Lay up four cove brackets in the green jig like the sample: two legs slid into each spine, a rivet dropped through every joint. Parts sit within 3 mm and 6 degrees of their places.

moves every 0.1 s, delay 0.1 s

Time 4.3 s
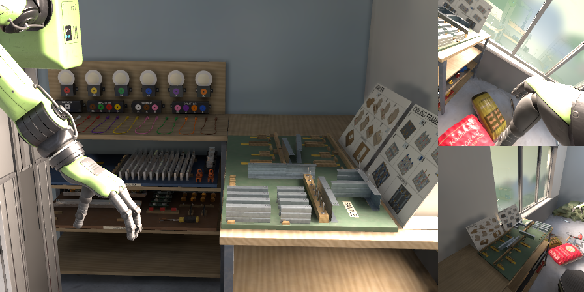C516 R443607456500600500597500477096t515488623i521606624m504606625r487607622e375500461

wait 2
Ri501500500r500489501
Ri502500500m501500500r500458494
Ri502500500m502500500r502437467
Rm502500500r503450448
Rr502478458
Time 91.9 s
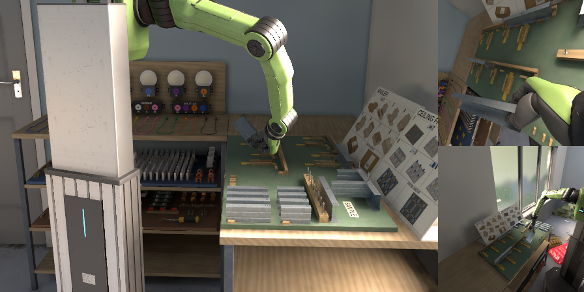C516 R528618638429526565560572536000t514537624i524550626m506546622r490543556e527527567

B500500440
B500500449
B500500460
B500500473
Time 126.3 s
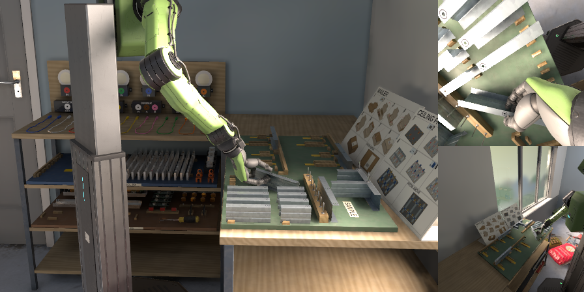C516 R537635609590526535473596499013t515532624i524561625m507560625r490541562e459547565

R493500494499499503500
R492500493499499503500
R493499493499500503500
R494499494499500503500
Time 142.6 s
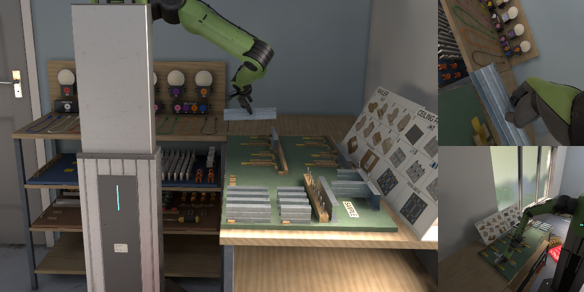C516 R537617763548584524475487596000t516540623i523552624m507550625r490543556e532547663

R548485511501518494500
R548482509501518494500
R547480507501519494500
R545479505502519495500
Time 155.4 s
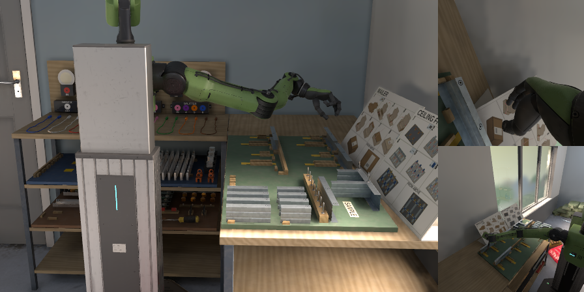C516 R616614735539576448592468522033t515523624i524571625m506571625r490540566e541595690

hold
hold
hold
B499500500
B493500502
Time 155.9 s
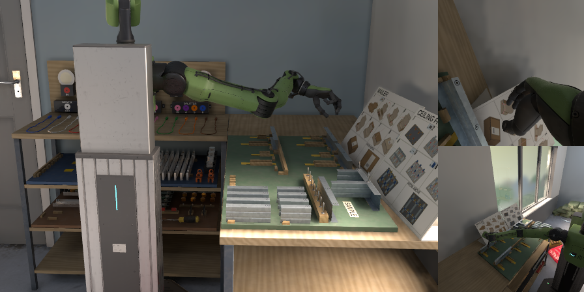C516 R616613735538576447592468522033t515523624i524571625m506571625r490540566e541594690

B481500505
B467500509
B455500512
B446499515
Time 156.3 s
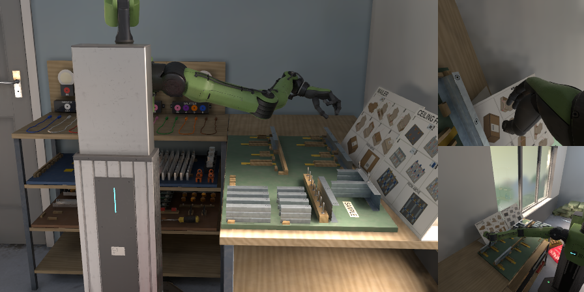C516 R615613731539575447592468523033t515523624i524571625m506571625r490540566e540594684

B441499517
B438499516
B439499515
B443499515
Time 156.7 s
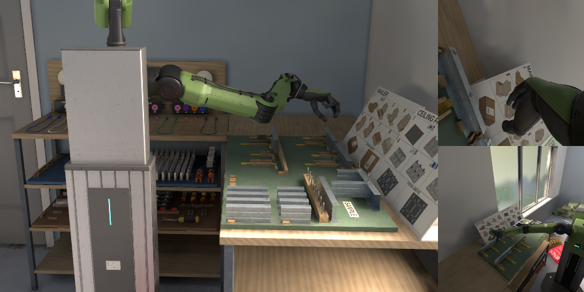C516 R610613715542576449591468527033t515523624i524571625m506571625r490540566e537594665

B452499513
B462500510
B475500506
B488500503
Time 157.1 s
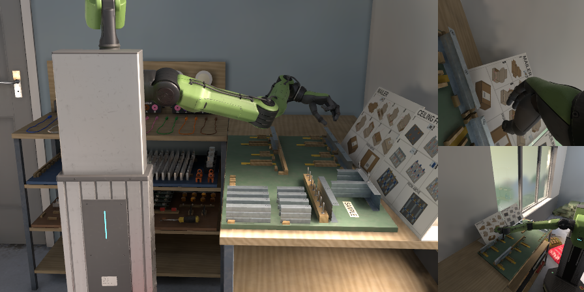C516 R607613700544576451590468531033t515523624i524571625m506571625r490540566e536594648

B498500497
B501500487
B501500475
B500500463
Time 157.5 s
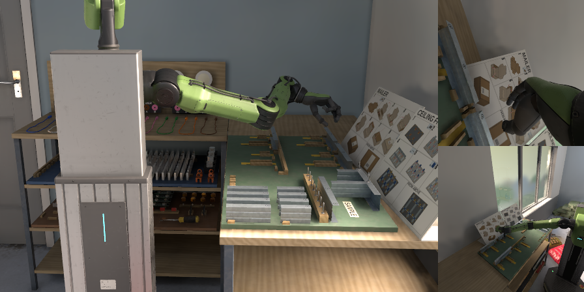C516 R607613697543576451590468530033t515523624i524571625m506571625r490540566e536594644

R501499497 B500500453
B500500445
R500500500 B500500438
R500500499 B500500431
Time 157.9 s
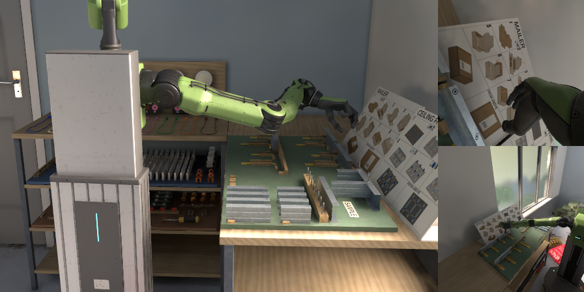C516 R617613670536576446593468518033t515523624i524571625m506571625r490540566e540594628

R500500498500501500500 B500500426
B500500423
B500500421
B500500421
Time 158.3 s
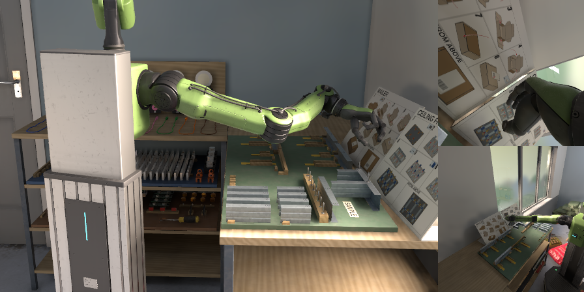C516 R626613624523576439595468496033t515523624i524571625m506571625r490540566e541594600

R500499500 B500500423
B500500426
B500500430
B500500436
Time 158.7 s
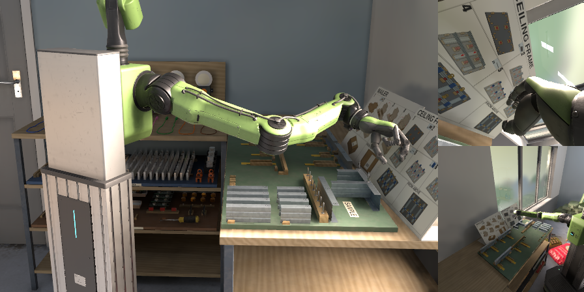C516 R623613574508576435591468475033t515523624i524571625m506571625r490540566e535594571

B500500443
R499500502 B500500453
R500500502500500500500 B500500463
R500500502 B500500473
